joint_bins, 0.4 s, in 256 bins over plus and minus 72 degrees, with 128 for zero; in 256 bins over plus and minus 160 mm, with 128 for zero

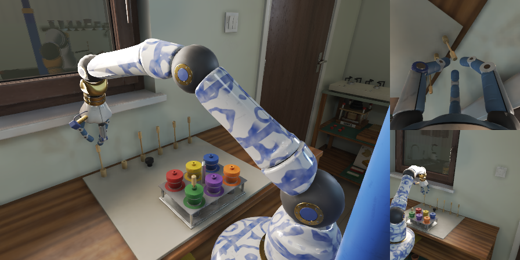R joints -22 43 -4 59 -3 62 19, 682 198 164, 31 0 -95, 95 3 31, 23, tips 0 -20 146, 17 10 147, -17 10 147. Torso joints 430. Base. Camera -76 410 522, 69 -59 -42, -65 -76 0

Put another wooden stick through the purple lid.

128 130 128 130 128 123 129 24 128 132 128 124 126 128 132 126 128 128 128 128 128
